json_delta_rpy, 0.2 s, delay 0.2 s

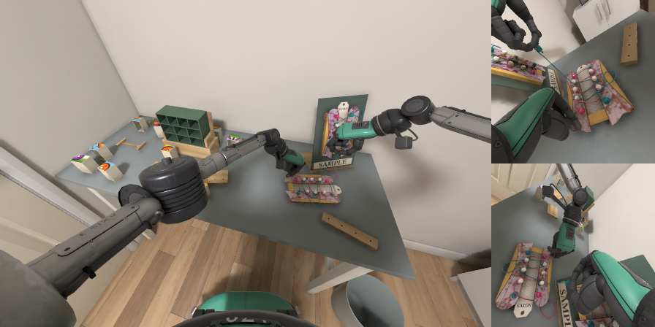R 538 -316 153, 11 -1 -99, 46 88 4, 0, tips 18 39 106, 19 50 108, 7 45 63, -10 43 56, -22 42 51. L 544 -187 27, 0 -6 -100, -13 99 -6, 0, tips 10 -55 112, 22 -26 110, 6 -45 64, -10 -43 57, -22 -42 52. Base. Head 0 41. Camera 121 -1 538, 69 0 -72, 0 -100 0

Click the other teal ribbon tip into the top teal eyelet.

{"left": {"position": {"x": -0.8, "y": 0.2, "z": -1.0}, "rotation": {"roll": -0.1, "pitch": 0.2, "yaw": -0.1}, "thumb": {"thumb_x": -0.6, "thumb_y": 10.7, "thumb_z": 4.0}, "index": {"index_x": -1.4, "index_y": -9.3, "index_z": 4.5}, "middle": {"middle_x": 0.0, "middle_y": -0.8, "middle_z": -1.4}, "ring": {"ring_x": 0.0, "ring_y": -0.6, "ring_z": -1.4}}}
